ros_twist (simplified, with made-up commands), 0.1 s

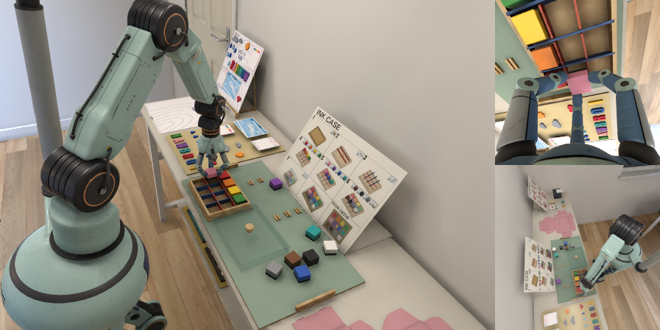R 373 241 74, 0 0 -100, -70 72 0, 37, tips 0 -26 147, 23 14 146, -23 13 147. Base. Camera 12 -705 836, 38 71 -59, 90 -44 4

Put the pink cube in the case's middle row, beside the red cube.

twist: {linear: {x: -0.003, y: 0.006, z: -0.061}, angular: {x: -0.30, y: -0.27, z: 0.10}}
gripper: {position: 0.022}
thumb: {thumb_x: 0.000, thumb_y: 0.000, thumb_z: 0.000}
index: {index_x: 0.000, index_y: 0.000, index_z: 0.000}
middle: {middle_x: 0.000, middle_y: 0.000, middle_z: 0.000}
cmd_vel: {linear: {x: 0.000, y: 0.000}, angular: {z: 0.00}}
